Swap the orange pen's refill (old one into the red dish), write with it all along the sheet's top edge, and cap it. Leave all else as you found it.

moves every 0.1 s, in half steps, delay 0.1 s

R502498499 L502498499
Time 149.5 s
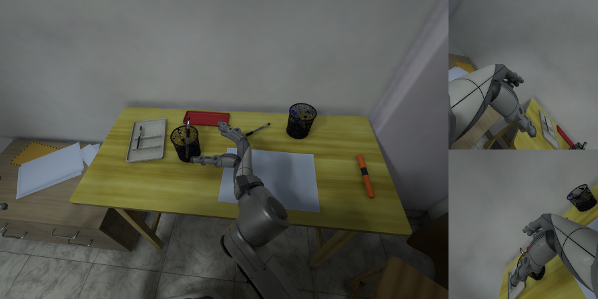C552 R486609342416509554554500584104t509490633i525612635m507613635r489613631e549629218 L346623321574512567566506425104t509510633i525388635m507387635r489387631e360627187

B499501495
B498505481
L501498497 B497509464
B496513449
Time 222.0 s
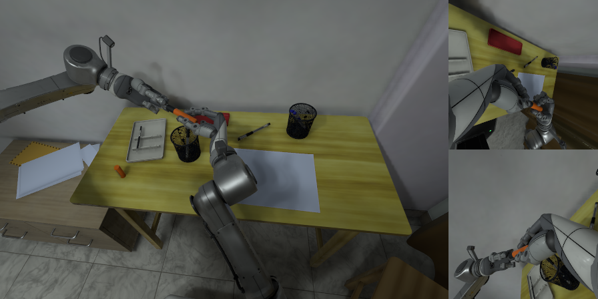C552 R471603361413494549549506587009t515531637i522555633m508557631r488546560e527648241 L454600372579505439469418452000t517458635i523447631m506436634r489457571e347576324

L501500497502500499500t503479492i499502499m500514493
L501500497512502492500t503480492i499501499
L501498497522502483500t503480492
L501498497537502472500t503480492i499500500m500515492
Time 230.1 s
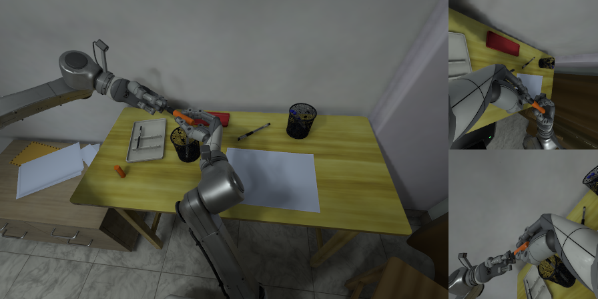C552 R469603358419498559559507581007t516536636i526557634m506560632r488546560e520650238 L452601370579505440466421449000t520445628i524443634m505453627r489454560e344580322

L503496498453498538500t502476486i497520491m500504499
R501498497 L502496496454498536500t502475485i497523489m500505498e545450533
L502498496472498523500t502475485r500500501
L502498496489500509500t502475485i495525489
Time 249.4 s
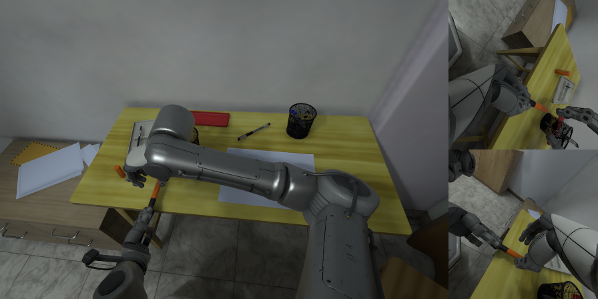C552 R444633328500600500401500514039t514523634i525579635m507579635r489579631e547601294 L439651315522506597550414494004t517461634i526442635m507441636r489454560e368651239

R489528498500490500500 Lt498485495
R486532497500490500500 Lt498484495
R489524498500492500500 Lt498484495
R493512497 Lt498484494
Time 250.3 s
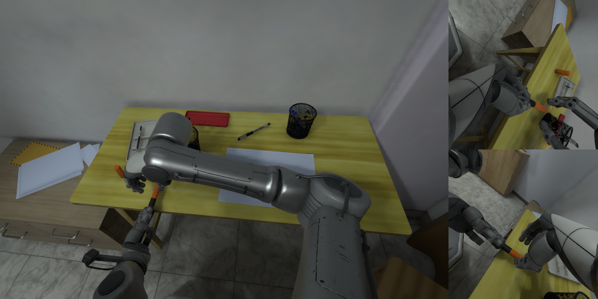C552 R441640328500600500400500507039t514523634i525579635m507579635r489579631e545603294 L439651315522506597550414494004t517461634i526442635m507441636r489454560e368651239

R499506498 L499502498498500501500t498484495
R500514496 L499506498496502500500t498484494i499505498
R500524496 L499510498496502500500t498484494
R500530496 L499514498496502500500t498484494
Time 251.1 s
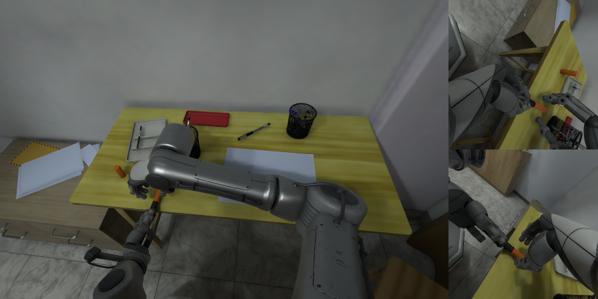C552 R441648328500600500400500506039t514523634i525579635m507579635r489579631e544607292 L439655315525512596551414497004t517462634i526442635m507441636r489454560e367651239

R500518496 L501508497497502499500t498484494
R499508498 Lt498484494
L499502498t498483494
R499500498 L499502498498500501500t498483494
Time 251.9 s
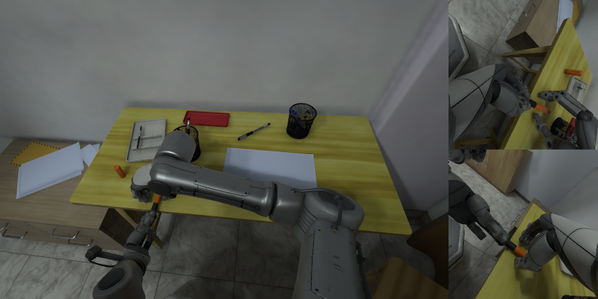C552 R441653327500600500400500506039t514523634i525579635m507579635r489579631e544610290 L439657314526514595551414499004t516462634i526442635m507441635r489454560e366650238

R501506497 Lt498483494i498504499
R501508497 Lt498483494
R499508498 Lt498483494
R499508498 Lt498483494i499505498
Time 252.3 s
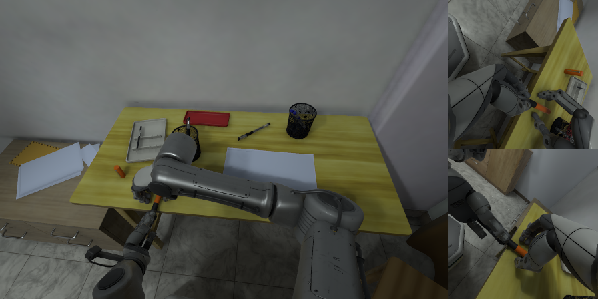C552 R441655327500600500400500506039t514523634i525579635m507579635r489579631e544610290 L439657314526514595551414499004t516462634i525441635m507441635r489454560e366650238

R501508497 Lt498483494
R502510499 Lt498483494
R499498498 L500498500500500500500t498483494
Rt500499501m500500501 Lt498483494
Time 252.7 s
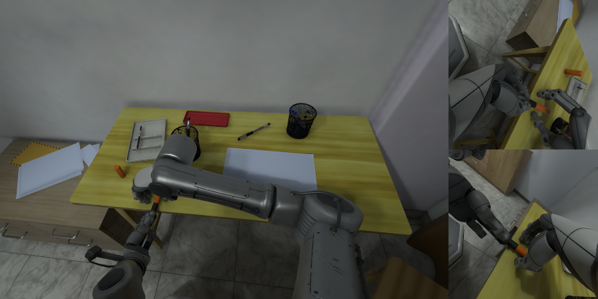C552 R441655327500600500400500506039t514523634i525578635m506579635r489579631e544611289 L439657314526514595551414499004t516462634i526442635m507441635r489454560e366650239

L499500498t498483494
Rm500499500 Lt498483494
R502500499 Lt498483494
Lt498483494
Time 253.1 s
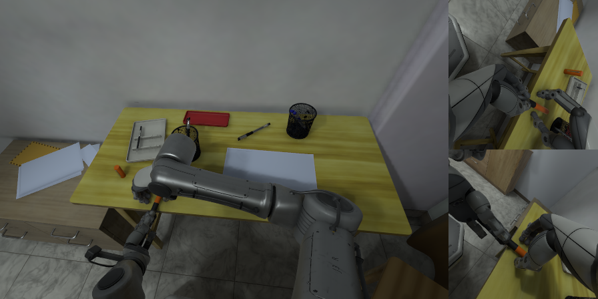C552 R441655327500600500400500506040t514523634i525579635m507579635r489579631e543611289 L439657314526514596551414499004t516462634i526442635m507441635r489454560e366650239

R502500499 Lt498483494
L502498499494500502500t498483494
L502498499489500502500t498483494
L500498500488500503500t498483494
L499498498488500503500t498483494
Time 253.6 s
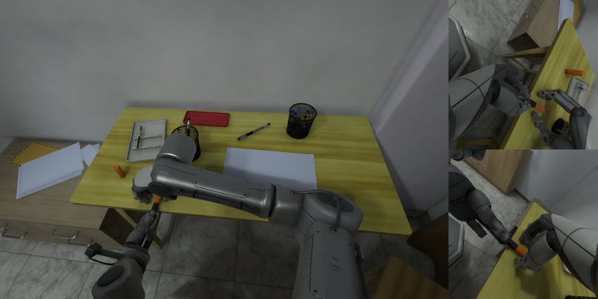C552 R441655328500600500400500506039t514523634i525579635m506578635r489579631e544611289 L439657314526518595551414502004t516462634i526442635m507441635r489454560e367651239

Rt500499499 Lt498483494
Lt498483494
Lt499483494
Lt499483494
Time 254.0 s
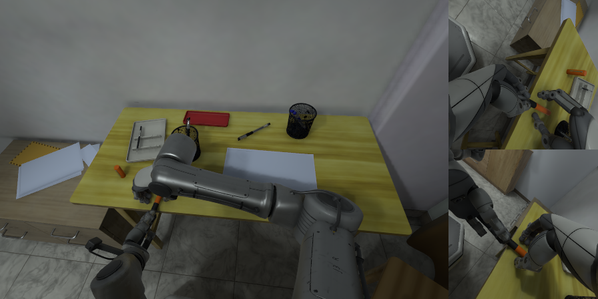C552 R441655328500600500400500506040t514523633i525579635m507578635r489579631e544611289 L439657314526523594552415506004t516462634i526442635m507441635r489454560e369651239

Rt500501500i500499500m500498500r500498500 Lt499483494
R501502497t500503501i500496500m500495500r500495500 Lt499483494
R501506497 Lt499483495
Rt501504500i500496500m500495500r500495500 Lt499483495
Rt501504500i500496500m500495500r500495500 Lt499483495
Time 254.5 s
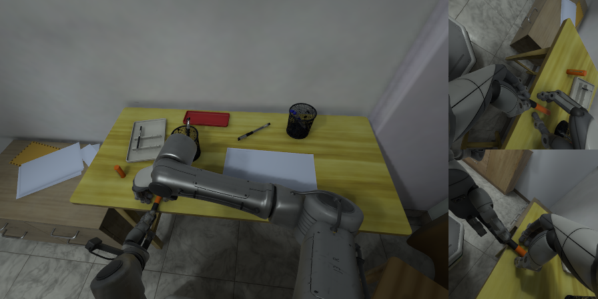C552 R441655327500600500400500506034t514524634i525575635m506574635r489575631e544611289 L439657314526523594552415506004t516462634i526442635m507441635r489454560e369651239

R499506498t501504500i500496500m500495500r500495500 Lt499483494i499504499
Rt501505500i500496500m500495500r500495500 Lt499483494
Rt501506500i500495500m500495500r500495500 Lt499483494
Rt501506500i500495500m500495500r500495500 Lt499483494
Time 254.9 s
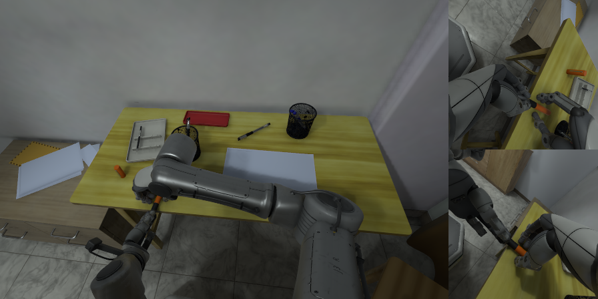C552 R441655328500600500400500506028t514525634i525572635m506567635r489568631e544611289 L439657314526523594552415506004t516462634i526442635m507441635r489454560e369651239

Rt501507500i500495500m500495500r500495500 Lt499483494
R499506498501500502500t501508500i500495500m500495500r500495500 Lt499483494
Rt502509499i500495500m500495500r500495500 Lt499483494
Rt502510499i500495500m500497500r500495500 Lt499483494
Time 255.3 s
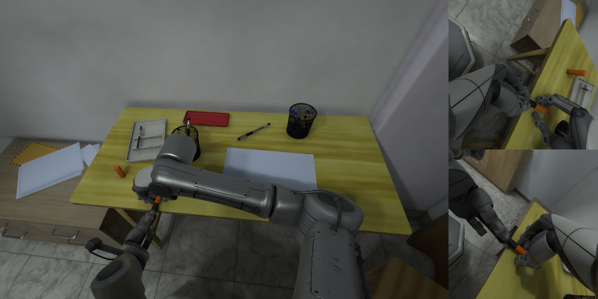C552 R441655328501600500400501506021t515527635i525565635m506561636r489562631e544610290 L439657314526523594552415506004t517462634i526442635m507441636r489454560e369651239

R496508498t502511499i500495500m500501500r500495500 Lt499483494i498505498
Ri500498500r500496500 Lt499483494
Rt502511499i500500499m500501500 Lt499483494
Rt501508498i500497499m500498499r500498500 Lt499483494
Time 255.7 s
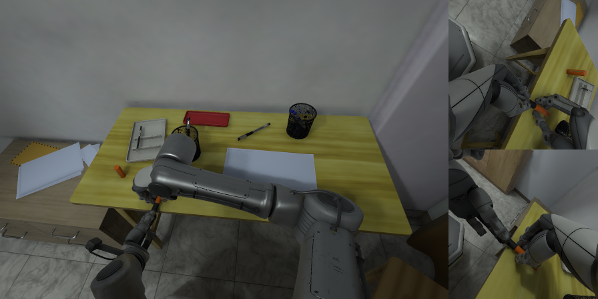C552 R441655328501600501400501506016t515530636i525562636m507561636r489556631e544610290 L439657314526523594552415506004t516462634i526441635m507441636r489454560e369651239

Rt503525492i498487496m500493497 Lt499483494
Rt505540483i496479491m499489495 Lt499483494
Rt506547476i495474487m499488494r500493497 Lt499483494
Rt506546477 Lt499483494
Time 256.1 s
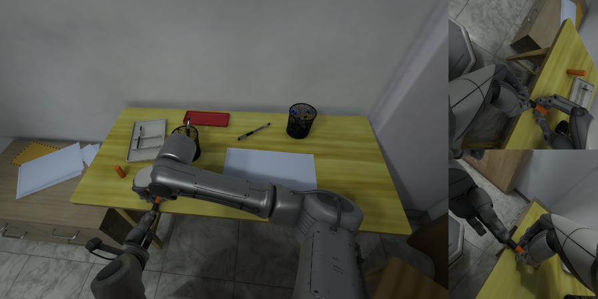C552 R441655328501600501400501506010t516533635i521560635m506558635r489556632e544611290 L439657314526523594552415506004t516462634i525441635m507441635r489454560e369651239

Rt506545477 Lt499483494
Rt506545477 Lt499483494
Rt506545477i495476488 Lt499488496i499503499m499509495
Rt505545477 Lt500496499i500501500m500503499
Rt505545477 Lt500501500i500499500m500499500
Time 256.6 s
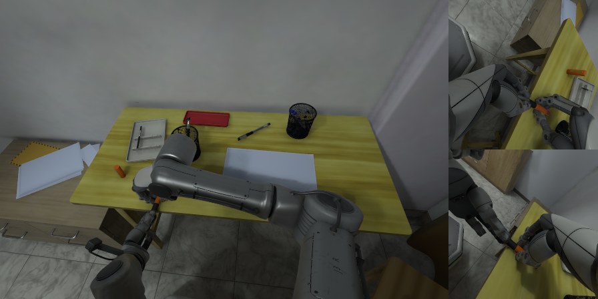C552 R441655328500600501400500507009t516534635i525560635m506558634r489555632e544611289 L439657314526523594552415506005t516462634i525442635m507441635r489454560e369651239

Rt505545477
Rt505545477 Li500499500m500499500
Rt505545477 Lt500500499i500499500m500499500
Rt505545477r500493496 Lt500502500i500496500m500496500
Rt505545477 Lt499506500i500491500m500490499r500501503
Rt505545477r500492496 Lt499508500i500491500m500489499r500501506
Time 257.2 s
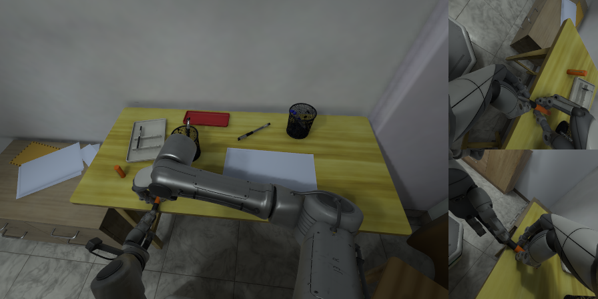C552 R441655328500600501400500507009t516533635i526560635m506558634r489555632e544611289 L439657314526523594552415507011t516466634i526439635m507438636r489454560e369651239

Rt505545477 Lt499505500m500494500r500501506
Rt505545477 Lt500501500i500497500r500501506
Rt505545477 Lt500498500r500501505
Rt505545477r501492496 Lt500497500
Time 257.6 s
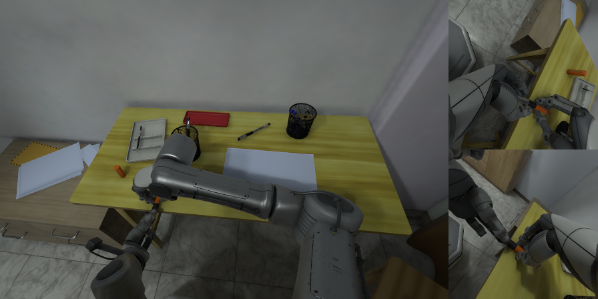C552 R441655328500600501400500506009t516533635i526560635m506558634r488555631e544611289 L439657314526523594552415507027t515472634i526430635m507429635r489455568e369651239

Rt505545477 Lr500501502
Rt505545477
Rt505545477 L500500500502500503500
Rt504545478 L500500500507500507500
